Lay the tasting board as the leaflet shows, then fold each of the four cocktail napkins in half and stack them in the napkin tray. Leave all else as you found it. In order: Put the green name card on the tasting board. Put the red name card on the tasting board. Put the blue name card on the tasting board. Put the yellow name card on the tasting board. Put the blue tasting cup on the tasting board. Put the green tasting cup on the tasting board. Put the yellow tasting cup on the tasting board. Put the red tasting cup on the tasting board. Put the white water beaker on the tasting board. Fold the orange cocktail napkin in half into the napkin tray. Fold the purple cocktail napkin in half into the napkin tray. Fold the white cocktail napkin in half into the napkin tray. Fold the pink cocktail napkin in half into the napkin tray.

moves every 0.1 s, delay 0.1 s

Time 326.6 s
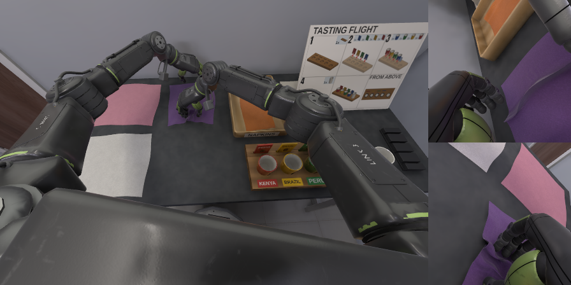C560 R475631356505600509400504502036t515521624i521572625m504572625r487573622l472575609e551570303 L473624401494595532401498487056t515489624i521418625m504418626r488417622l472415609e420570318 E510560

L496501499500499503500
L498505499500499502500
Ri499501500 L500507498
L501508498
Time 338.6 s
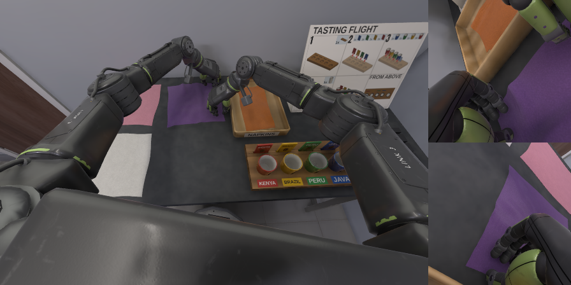C560 R504630359510599510401511496017t515531625i521562625m504563625r487564622l472566609e571569302 L493630402490594532401492492021t515470624i521431627m504437625r488436622l472434609e439571322 E510560

R496488498 L497488498t500506500i500497499m500494500r500494500l501495500
R492491497i500504500m500503500 L494490497500499500500i500499498r500493500l501494500
R487496496500501501500 L491494496m500495500e492496500
R486499496 L489498497500499500500r500498500e492497500
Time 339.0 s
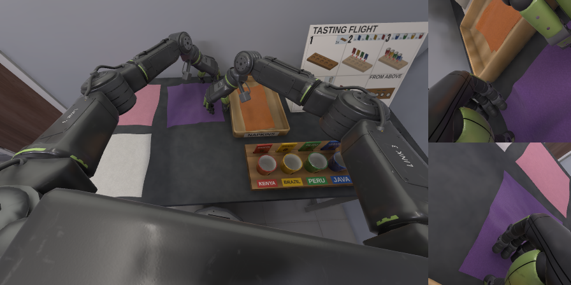C560 R500627359510599510401510497031t515524625i521570625m504570625r487571622l472573609e569567302 L490626402490594532401492492030t515475624i521430625m504431625r488430622l473428609e435569322 E510560

R485500496 L488499497500498499500
R486499497500500501500e488498503 L488499497
R486499497 L488499497500499500500
R486499496500501501500 L488499496500499500500
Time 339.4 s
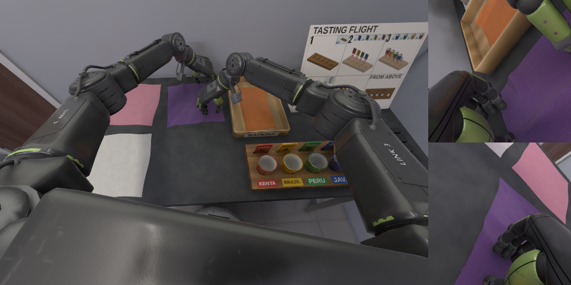C560 R493627358509599509400509497031t515524625i521570625m504570625r487571622l472573609e565567303 L485626401490594532401493489031t515476624i521430625m504430625r488429622l473428609e430570321 E510560

R486499496 L488499496500498499500
R486499496 L488499497
R486499496501501501500 L488499497
R486500497 L489499497500499500500
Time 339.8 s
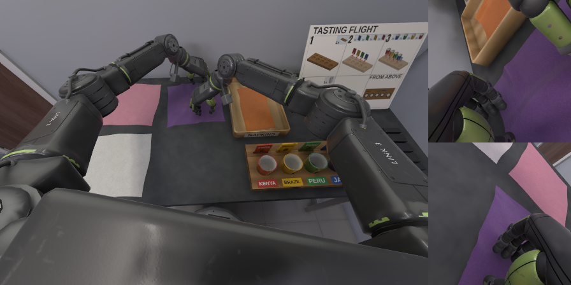C560 R487627357508599509400508499031t515524625i521570625m504570625r487571622l472573609e561567304 L479627401490594531401494488031t515476624i521430625m504430625r488429622l473428609e425570320 E510560

R486500497500500501500 L489498497500498499500
R488499497500500501500 L490499497
R490498496 L491499497500499500500
R493499497500501501500 L494499497
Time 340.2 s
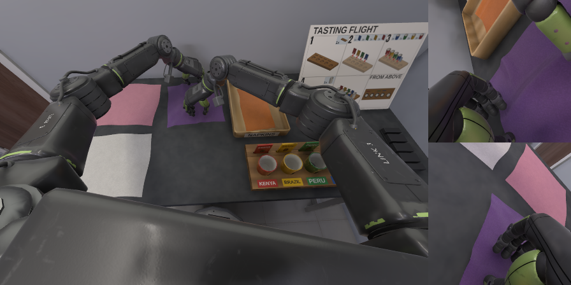C560 R481627356507599509400507499031t515524625i521570625m504570625r487571622l472573609e557568304 L474627400491595531401495485031t515476624i521430625m504430625r488429622l473428609e421571318 E510560

R496499498 L496499498501499500500
R498499498
L500498498500500500500
hold
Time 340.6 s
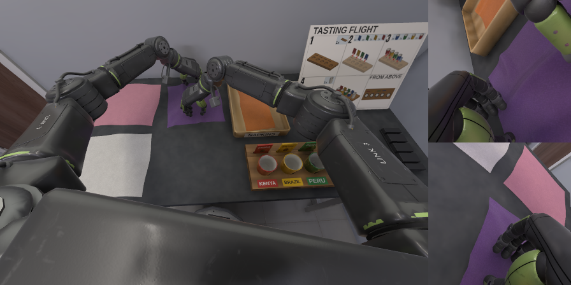C560 R479627355506599509400506500031t515524625i521570625m504570625r487571622l472573609e556568304 L473627400490594531401495485031t515476624i521430625m504430625r488429622l473428609e419571318 E510560

hold
R502499499500499502500 L501499500
R502500499500499504500
R501501498500498506500 L500500501
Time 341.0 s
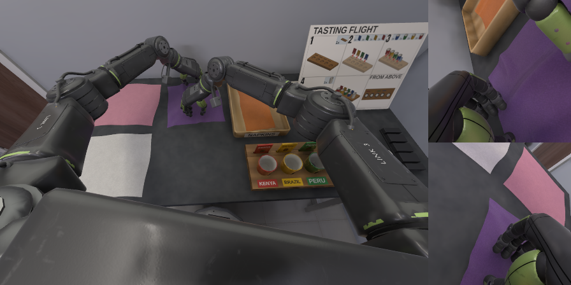C560 R480628356503600509400504499031t515524625i521570625m504570625r487571622l472573609e557569303 L473627400490595531401495485031t515476624i521430625m504430625r488429622l473428609e420571318 E510560

R500501497500497508500 L499501502
R500502498500497509500 L500502501
R501502498500498508500 L500502501
R501502498500499505500 L500501501
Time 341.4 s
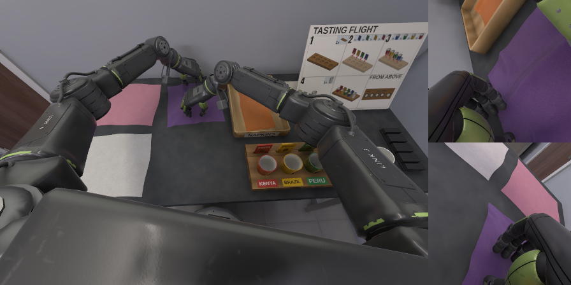C560 R479629355491599509400491495031t515524625i521570625m504570625r487571622l472573609e559574302 L472629401490595531401495485031t515476624i521430625m504430625r488429622l473428609e421572318 E510560

R501502498500499503500 L500501500
R501502498 L500501500
R501501499
hold
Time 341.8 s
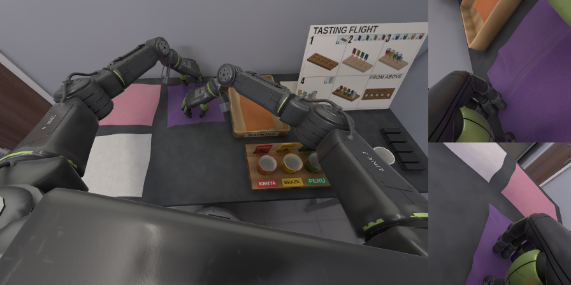C560 R479630355488599509401489494031t515524625i521570625m504570625r487571622l472573609e560576301 L472629402490595531401495485031t515476624i521430625m504430625r488429622l473428609e422572318 E510560

hold
hold
R501500498 L500500498
R501502498 L500502499
L500502499
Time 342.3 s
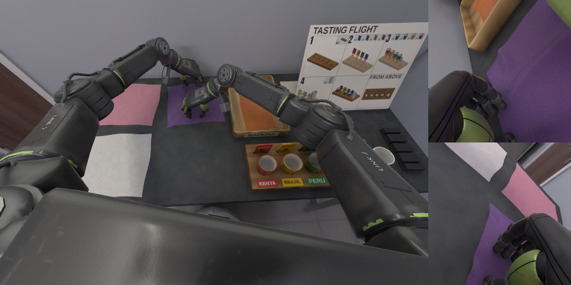C560 R479630355488599509401489494031t515524624i521570625m504570625r487571622l472573609e559576301 L472630402490595531401495485031t515476624i521430625m504430625r488429622l473428609e423572318 E510560

R500502498 L501501498
R499502498 L500500498
R498502498 L498500498
R497502498 L497500498
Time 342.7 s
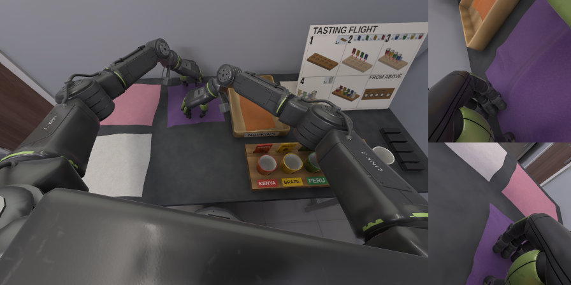C560 R478630355489599509401489494032t515523625i521570625m504570625r487571622l472573609e559576301 L472630402491594531401495485031t515476624i521429625m504430625r488429622l473428609e422573319 E510560

R497503498 L496500498i500501500
R497503498 L496500498
R496503498t501504499 L496500499i500503500
R496503498t501505499 L496500499
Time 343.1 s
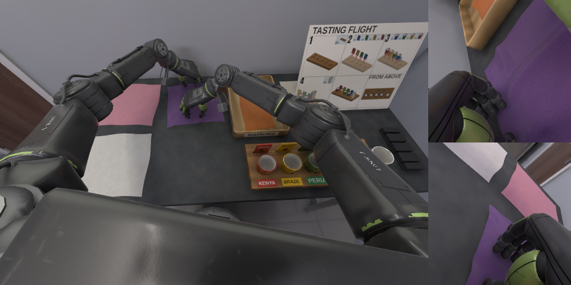C560 R477630355489599509401490494036t514519625i521570625m504570625r487571622l472573609e557576302 L470630402491595531401495485032t515476624i521428625m504430625r488429622l473428609e421573318 E510560

R496503498t501508499 L496500499
R495503498t501510499 L496500499i500503500
R494503497t501511499e496499500 L496500498
R494503497t502512499 L495500498i500503500
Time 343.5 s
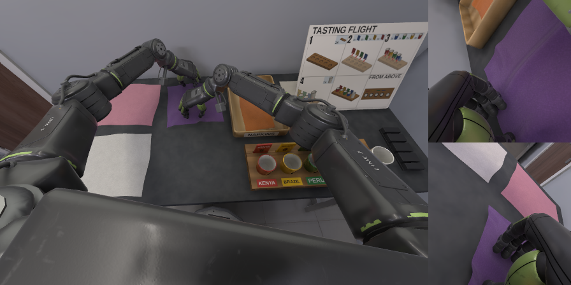C560 R475630355490599509401490494037t514518625i521570625m504570625r487571622l472573609e556575302 L468630402491595531401495485031t515476624i521429626m504430625r488429622l473428609e420573318 E510560

R495503498t502512498 L496500499i500503500
R496503497t502511498 L497500499
R498502497t502509499
Li500503499
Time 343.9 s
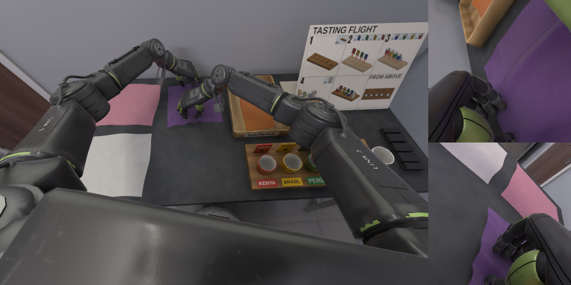C560 R474631355489599509401490494028t515527624i521570625m504570625r487571622l472573609e555575302 L468630402491595531401496485031t515476624i521430626m504430625r488429622l473428609e420573318 E510560

Rt502504500
Rt502503500
Rt502502500 L499500498i501502500
Rt502501500 L497500498
Rt502500500 L496500498
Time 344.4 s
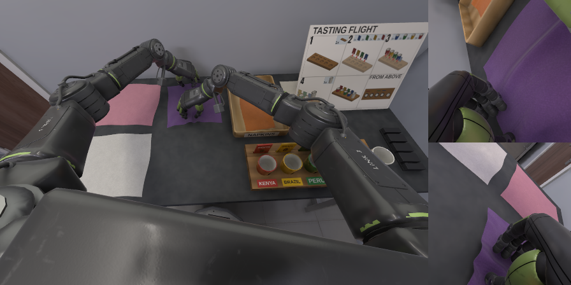C560 R474631355489599509401489494027t515528624i521570625m504570625r487571622l472573609e555575302 L467630402491594531401496485031t515476624i521430626m504430625r488429622l473428609e419573317 E510560

L496500498
Rt502499500 L496500498
Rt502499500 L496500499i500503499
Rt502498500
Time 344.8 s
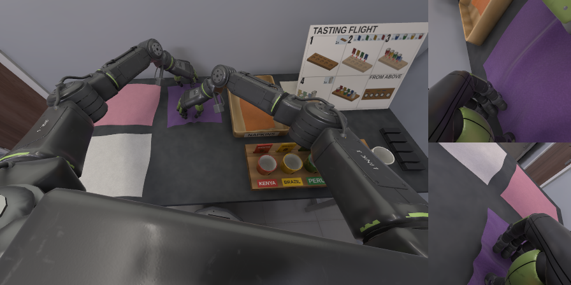C560 R474631355489599509401489494028t515527624i521570625m504570625r487571622l472573609e556575302 L466630402491595531401495485030t515476624i522431626m504430625r488429622l473428609e418573317 E510560

hold
Rt502497500
Rt502497501 Li500501500
Rt502498501i500499500m500499500r500499500l500499500
R501501499500502500500t501501501i500498500r500494500l500494500 Li499500500
R501500500500503500500t501508498i500495499m500497499
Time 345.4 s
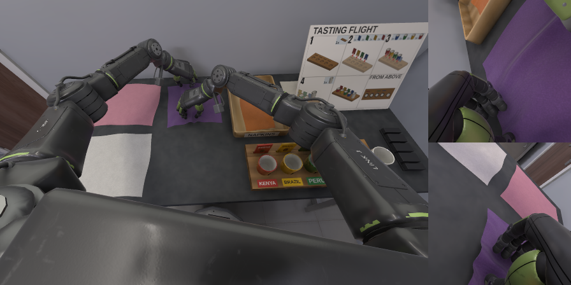C560 R474631355489599509401489495028t515526624i521569625m504569625r487569622l472571609e556575302 L465631402491595531401495485030t515476624i521431625m504430625r488429622l473428609e419573317 E510560

R501499500500503500500t502519495i500490498m500494499r500495500l501495500
R502499499500503501500t503529489i500485495m500491497r500497500l501497500 Li500499500
R503499499500503501500t502523491i500487496r500497500l500497500
R503500499500502500500t498486505i500506502m500502501r500499500l500499500
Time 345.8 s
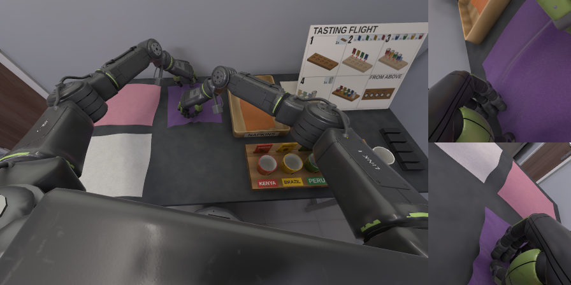C560 R475631355489599509401489500000t517549617i521557622m504561623r487563622l473565609e558575302 L465631402491595531401495485030t515476624i521431625m504430625r488429622l473428609e419573317 E510560

R503500499500502499500t499493504i500501501m500501501r500497500l500497500 Li500499501
R503499499500504499500t501508497i500492498m500496500r500496500l500496500
R502500499500503497500t503523489i499486495m500492498 Li500498501
R501501499500501495500t500496502i500503501m500502501r500499500l500499500
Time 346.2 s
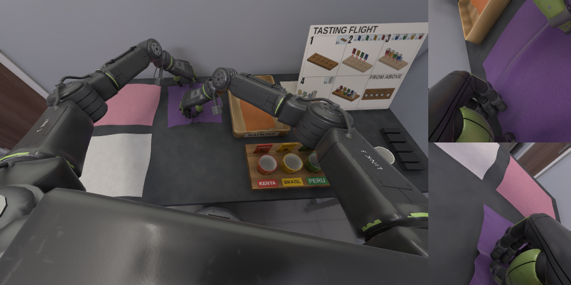C560 R476631355492599509400492504000t516549618i521556623m504558623r487559622l472561609e558574302 L465630402491595531401495485030t515476624i521431625m504430625r488429622l473428609e419573317 E510560

R501500499500501495500t501505499i500496499m500500501r500499500l500499500 Li501498500
R503499499t504517492i500488496m500496499r500499500 Li501497500
R505499499t504525486i499484494m501492497l500499500
R506499499t504522487i499484493m501493497r500498500l500498500
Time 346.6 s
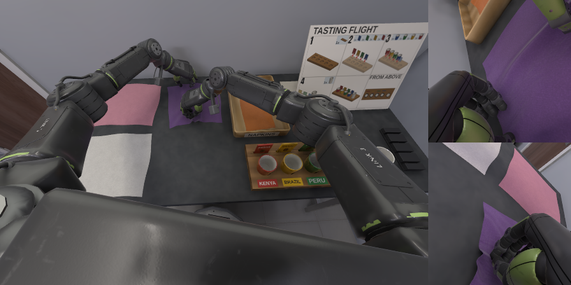C560 R477631355496599509400496505000t515552618i521558624m504556623r487558622l472560609e558573303 L465630402491595531401495485030t515476624i521430625m504430625r488429622l473428609e419573317 E510560

Rt500489506i500499501m500500502r500495500l500494500 Li500498501
Rt500489507r500495500
R501500498i499498501m499499502r500494500l501494500
Rt500498503i500497501m500497501r500494500l501494500 Li500497501
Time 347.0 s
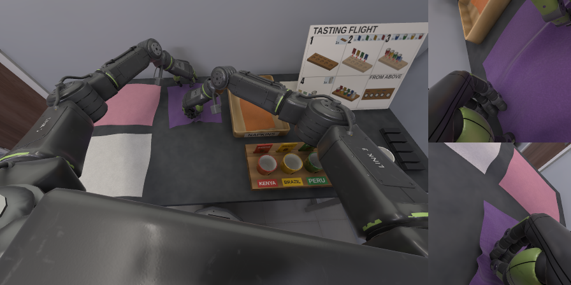C560 R477631356496599509400496505000t515543624i521557625m504556625r487553622l472554610e559573303 L465630402491595531401495485030t515476624i521431625m504430625r488429622l473428609e419573317 E510560

Rt500503500i500496500m500496500r500494500
R502501499t500504500i500495500m500495500
Ri500493499m500495500 Li500497500
R502501499i500493499m500495500
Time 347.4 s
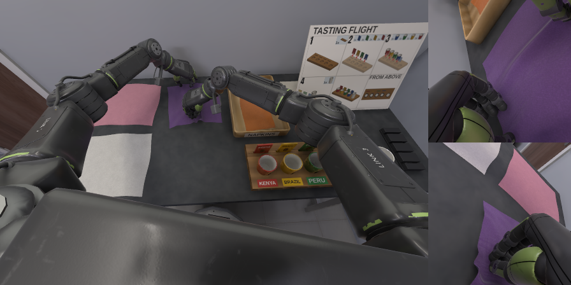C560 R477631356496599510400496505000t515544625i521555627m504551626r487547622l473550610e559573303 L465630402491595531401495485030t515476624i521431626m504430625r488429622l473428609e419573317 E510560

R502500499t501507498i500493498m500498499
R502498498t502522492i498487495m501494497
R501496499t505536482i497480490m501490494 Li500497501
R500495499t506543476i497476488m501488493
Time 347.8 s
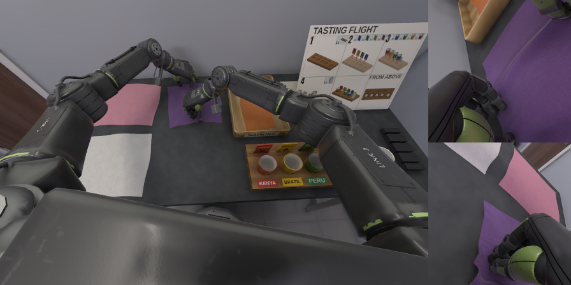C560 R478631356497599509400496505000t514547624i521553626m504550626r487547622l473549610e559573303 L465630402491595531401495485030t515476624i521431625m504430625r488429622l473428609e419573317 E510560

R500494498t507540476 Li500496501
R501494499
R501494499
R500495499
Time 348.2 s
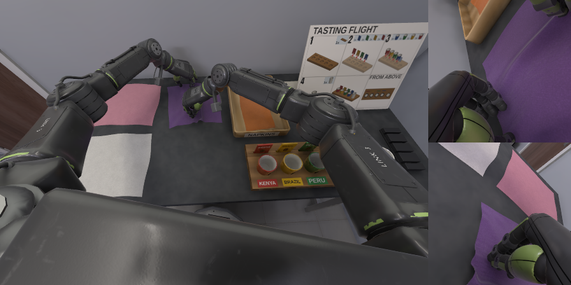C560 R478629356496599509400496505000t516551624i523554627m507550626r487547622l473549610e559572303 L465630402491595531401495485030t515476624i521431625m504430625r488429622l473428609e419573317 E510560

R501495499
R501496499t499492501i499497499m496501500r500504500l500503500 Li500495500
R501496499t498492500
Rt498492500m496502501
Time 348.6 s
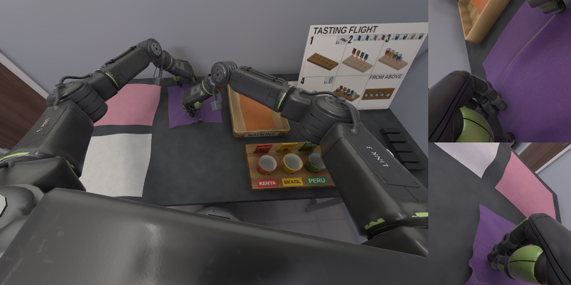C560 R478627356496599509400496505000t515546624i523554627m504550625r487550622l473551609e560571303 L465631402490595531401495485031t515476624i521430625m504430625r488429622l473428609e419573317 E510560

Rt500501498i499495499m499500500 Li500496501
Rt500501499i500497499
Rt501503499
Rm500499500 Lt500502500i500495501m500498500r500499500l500498500
R501498499t501499500i500501501m499503501r500503500l499504500 L502498499t500510500i501486500m500491500r500491500l500491500
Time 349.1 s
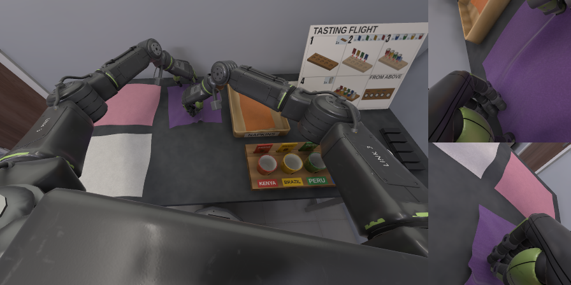C560 R478627356496599509400496505000t514544623i523552626m503551626r487551622l473552610e560571303 L465630402490595531401495485031t514476624i521430625m504430625r488429622l473428609e419573317 E510560

R501497499t500486501i501513502m499513501r500512501l499509501 L502497499i501484500
R501496498t500474501i500523501m500522501r500523501l498520501 L502494498i501486500
R501495498500499501500t500473500i500523500m500521499r500525500l500522500 L502491498i500492500
R501495498500498501500i499517499m502513499r500516499l501515499 L502491499i499503500
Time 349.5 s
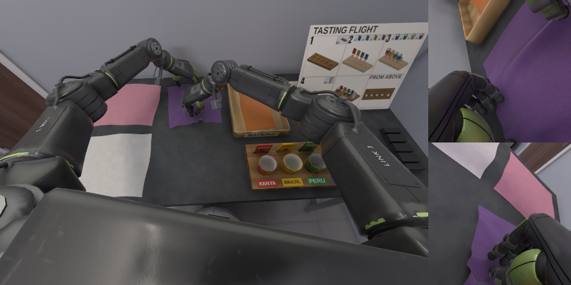C560 R478626355496600509400496504025t514527624i523567629m502567627r487567623l471567611e560570303 L465629401490595531401495485052t514485624i522414625m504422625r488421622l473419609e418572317 E510560

R501497498500497502500t501492500i499509498m501509499r500508499l501510499 L504493499i499507500
R502498499500496503500l501505499 L506495498i500507500
R503499499500496503500t501500501i499501498m500503499 L508497498i500504500
R502499498501496502500i499500499 L509498499
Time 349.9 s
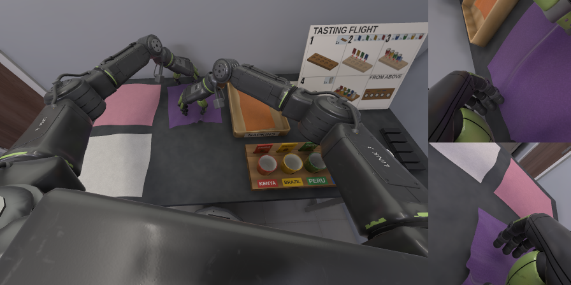C560 R478625355492599509400492499050t515514624i522579626m503579626r487580622l472580609e560572303 L467627401490595531401495485050t514486624i521420625m504421625r488421622l473419609e419571317 E510560

R502500498500496502500l500501500 L509498499
R502501498500497502500 L509497499e506497502
R501502498 L509498499e507497503
R501502499 L509498499500500499500e507499502
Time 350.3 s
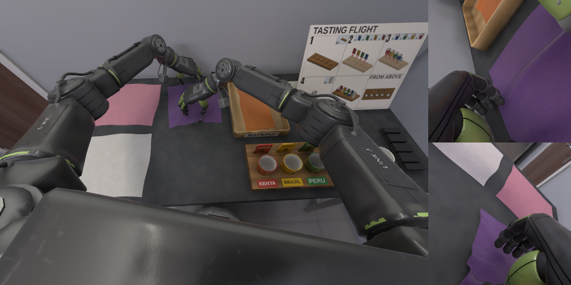C560 R478626355489599509401490494049t515515625i521579625m503579625r487580622l472582609e560573302 L471627402490594531401495485050t514486624i521421625m504421625r488421622l473419609e421571318 E510560

R501503499 L508498498
R501504498 L508499498
R501504498 L507501499
R501503499 L504503499
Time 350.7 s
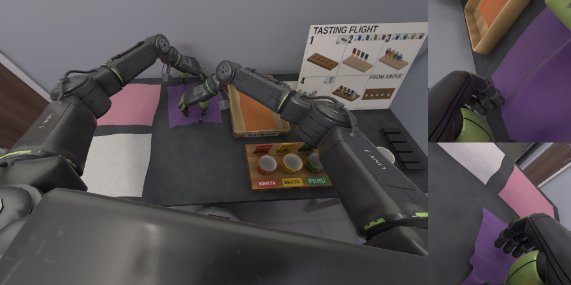C560 R478628355489599509401490494049t515515625i521579625m503579625r487580622l472582609e560574302 L474627402491595531401496485050t514486624i521421625m504421625r488421622l473419609e423571319 E510560

R500502499 L502503498
R500502498 L501503498
L501502498
R501500499
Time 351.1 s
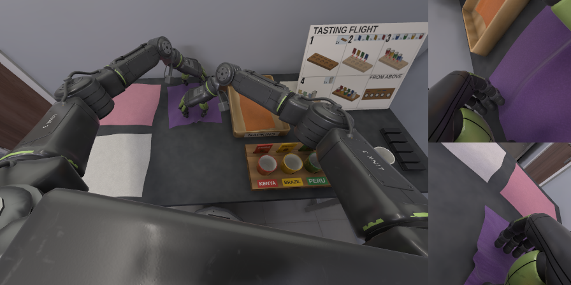C560 R478630355489599509401490494049t515515625i521579625m503579625r487580622l472582609e559575301 L475629402491595531401496485050t514486624i521421625m504421625r488421622l473419609e423572319 E510560

L501499499
hold
hold
hold
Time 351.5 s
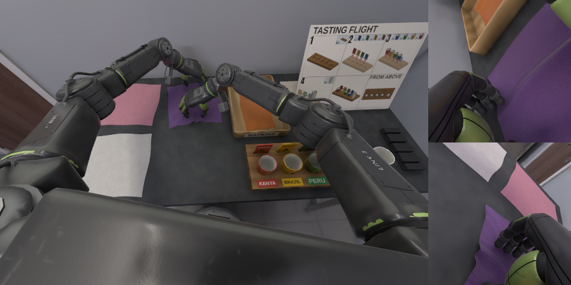C560 R478630355489599509401490494049t515515625i521579625m503579625r487580622l472582609e559575301 L475630402491595531401496485050t514486624i521421625m504421625r488421622l473419609e423572319 E510560

R501500498 L500500498
R501502498 L500501498
R501502499 L501501498
R501502499 L501500499
R500502498 L499500499
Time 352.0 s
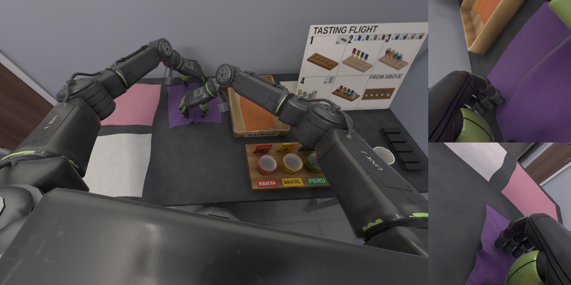C560 R478630356489599509401490494049t515515624i521579625m503579625r487580622l472582609e559575302 L475630402491595531401496485050t514486624i521421625m504421625r488421622l473419609e424572319 E510560

R498502498 L498500498
R497502498 L497500498
R497502498 L496500498
R497502499 L496500498i500502500
